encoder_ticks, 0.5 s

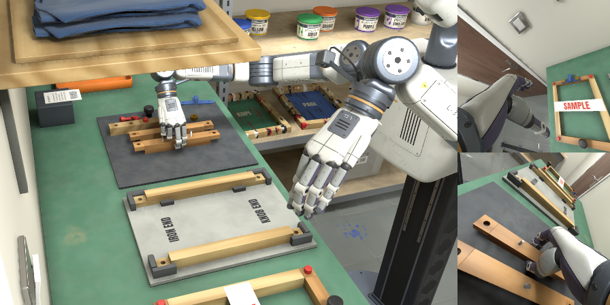R joints 35 60 -18 63 96 -98 -90, 493 -510 28, 0 0 -100, 18 98 0, 25, tips 15 28 124, 24 67 125, 6 67 125, -10 40 61, -21 40 55. L joints 110 41 -71 84 71 -102 50, 611 254 412, 0 0 -100, -97 -24 0, 96, tips 15 12 123, 21 -106 124, 4 -106 125, -13 -107 122, -28 -104 102. Torso joints 628. Base. Camera 1096 750 924, -44 -70 -56, -86 50 5
2447,2736,1842,2770,3145,935,1028,25,15,28,124,24,67,125,6,67,125,-10,40,61,-21,40,55,3302,2517,1241,3004,2853,888,2618,96,15,12,123,21,-106,124,4,-106,125,-13,-107,122,-28,-104,102,628,0,0,2048

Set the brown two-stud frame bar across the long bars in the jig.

2467,2746,1851,2805,3151,922,1086,10,17,49,118,23,56,122,5,58,121,-10,41,58,-21,41,52,3302,2518,1241,3006,2854,888,2618,96,15,12,123,21,-106,124,4,-106,125,-13,-107,122,-28,-104,102,629,0,0,2048
